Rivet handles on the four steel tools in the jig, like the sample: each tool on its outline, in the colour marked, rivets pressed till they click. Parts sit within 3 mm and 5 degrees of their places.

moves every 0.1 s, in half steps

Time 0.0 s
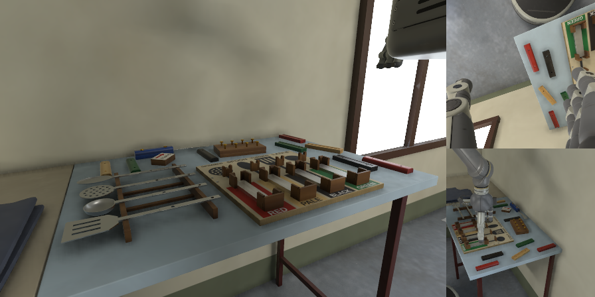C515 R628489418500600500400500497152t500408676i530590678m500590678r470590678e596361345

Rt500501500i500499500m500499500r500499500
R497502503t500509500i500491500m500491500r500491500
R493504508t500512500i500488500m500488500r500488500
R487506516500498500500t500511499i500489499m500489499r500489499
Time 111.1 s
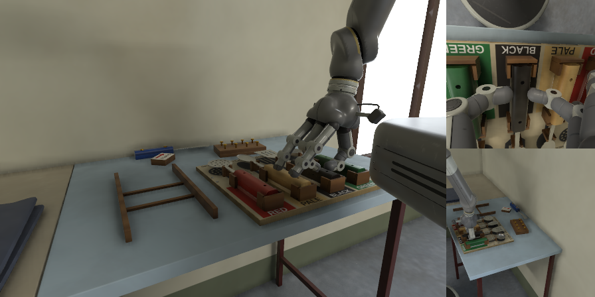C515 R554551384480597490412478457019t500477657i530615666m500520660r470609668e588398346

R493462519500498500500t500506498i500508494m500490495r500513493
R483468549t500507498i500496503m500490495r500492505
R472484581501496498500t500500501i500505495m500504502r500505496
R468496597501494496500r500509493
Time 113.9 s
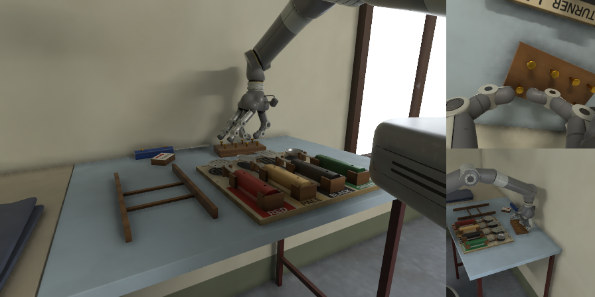C515 R524552475493600495420492441016t500479658i530625657m500519660r470622659e563450392

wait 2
R500500500t500505500m500495500r500503497
hold
Rm500495500
Rt500504500m500495500r500503497
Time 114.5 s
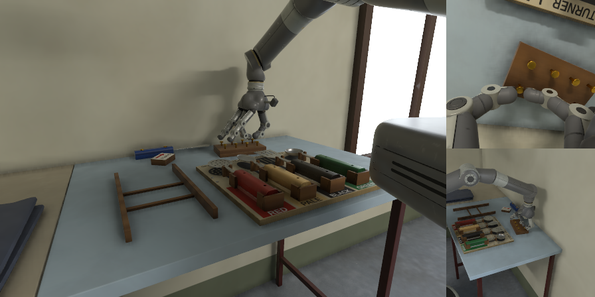C515 R524552475493600495420492441007t500483658i530625657m500514660r470622660e563450392

Rm500495500
Rt500503500m500495500
Rt500500499i500499501m500498498r500503497
Ri500496504m500497497r500500499
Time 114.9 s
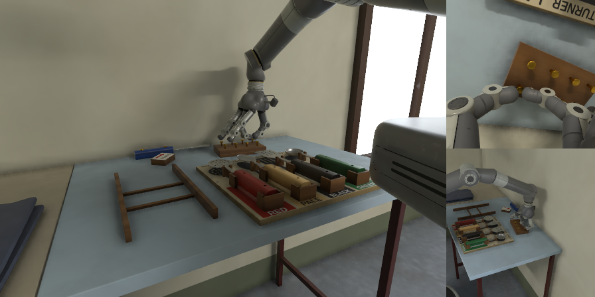C515 R524552475493600495420492441004t500484658i530624657m500512661r470621661e563450392

R500496500i500494505r500499501
R500486500t500503499i500493506m500496498r500499501
R501472498i500492506r500499500
R501462496i500493505
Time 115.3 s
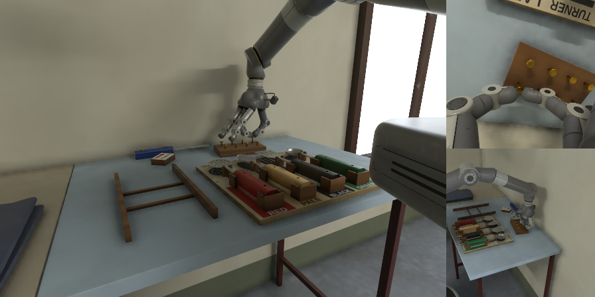C515 R524549475493600495420492441005t500484658i530617663m500512660r470618663e563448391

R513462477i500494504r500499501
R533470449i500496503r500494504
R545476430
R549484420r500498501e527414448
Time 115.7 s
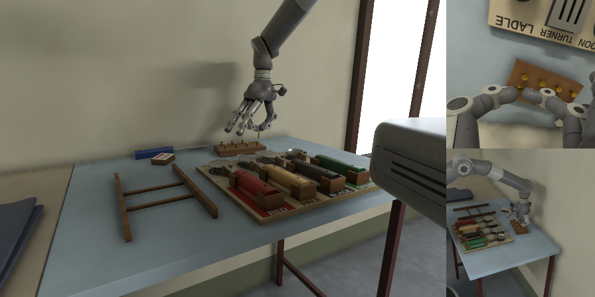C515 R530543465493600496420492441004t500484658i530611667m500512660r470612667e569433384

R550492419r500499501
R550492417
R553492416
R553492416
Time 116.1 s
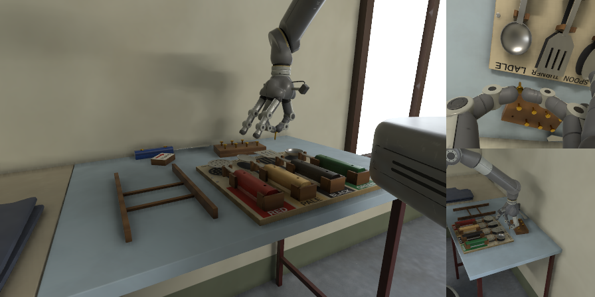C515 R542541446493600496420492441004t500484658i530611668m500512660r470611668e575417372

R550492417
R550492417
R552492417
R550492417
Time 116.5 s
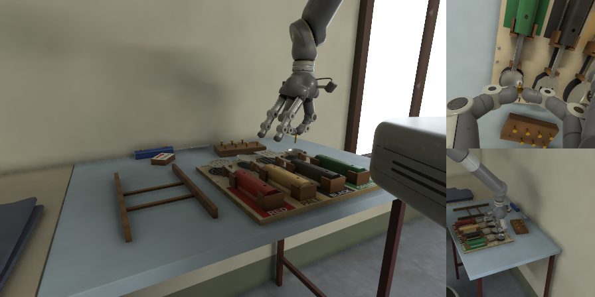C515 R553539428493600496420492441004t500484658i530611668m500512660r470611668e582406359

R551494419
R549498420
R543504431
R529514454
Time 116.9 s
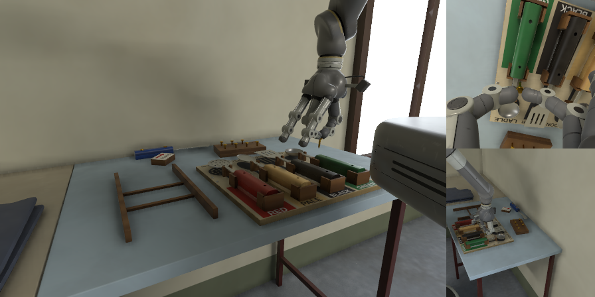C515 R564539410493600496420492441004t500484658i530611668m500512660r470611668e586399347

R514516475
R506510491
hold
hold
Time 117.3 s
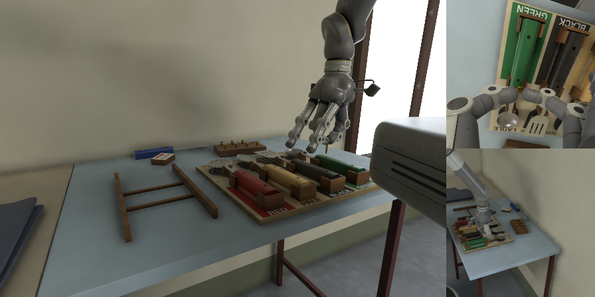C515 R566541407493600495420492441004t500484658i530611668m500512660r470611668e587398346

hold
R499506502503500497500
R501512503504500495500
R501512503
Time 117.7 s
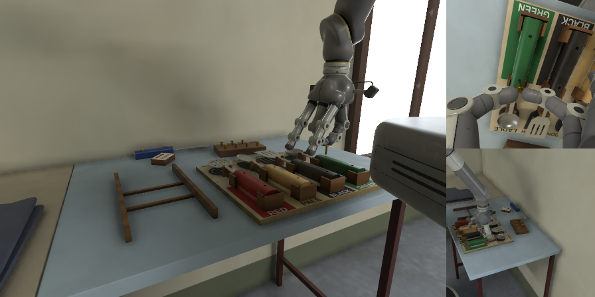C515 R566542407495600497419494441004t500484658i530611668m500512660r470611668e586399347

R502510501
R500510500
R500510500
hold
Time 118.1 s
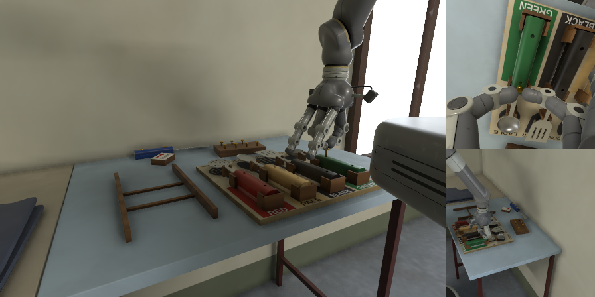C515 R566545408495600497419495441004t500484658i530611668m500512660r470611668e586400349

hold
hold
R498504499t500503498m500497499r500501499
R498508499
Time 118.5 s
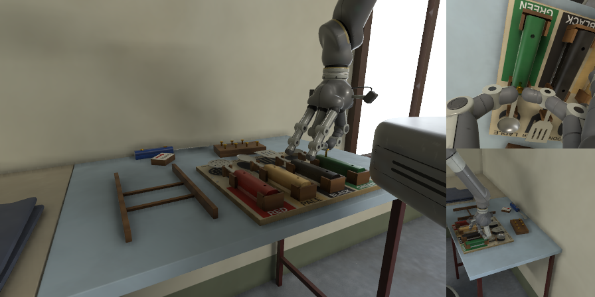C515 R566545408495600497419495441004t500484658i530611668m500512660r470611668e586400349

R501508498
R501506498m500497499r500499500
Rt500501500m500499500r500499500
R500498500t500499500m500501500
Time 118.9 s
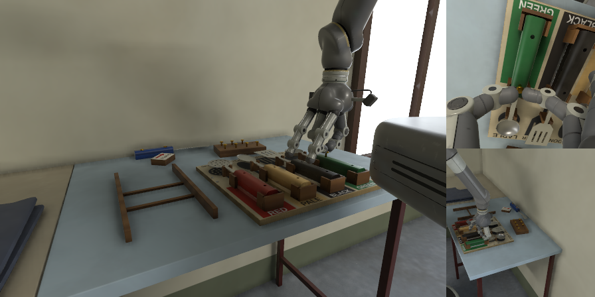C515 R566547407495600497419495441004t500484658i530611668m500512661r470610668e586400350

R500496500t500497500m500502500r500501500
R499494502t500496500m500504500
R496480505t500495500i500506496m500506500r500506496
R490466513i500510493r500509493
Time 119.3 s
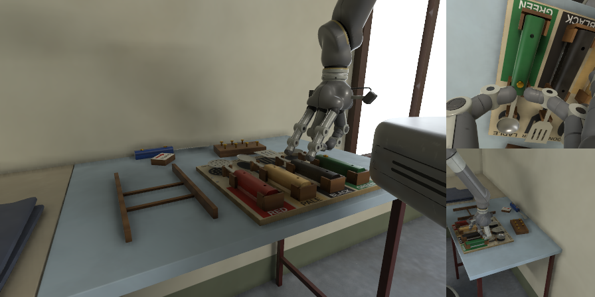C515 R565544408495600497419495441011t500481658i530612667m500516661r470612667e586400349

R473472541t500498500i500511492r500510492
R454488568i500507494r500508494e476522538
R447502580i500504496m500500499r500505496
R445506579499500502500i500504496
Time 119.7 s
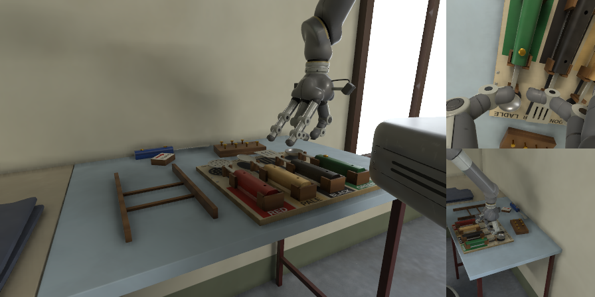C515 R557541421496600497419494441016t500479658i530620661m500519661r470623658e582403355

R447508578r500501499
R447510580i500503497
R445508579i500503497
R447508580
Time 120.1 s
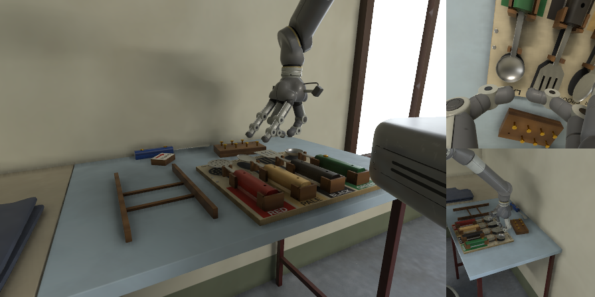C515 R544543438495600496419493441016t500479658i530620662m500518660r470624657e576413368

R447508580499500502500i500503497
R447510578
R448512576i500503497
R452514571i500503497
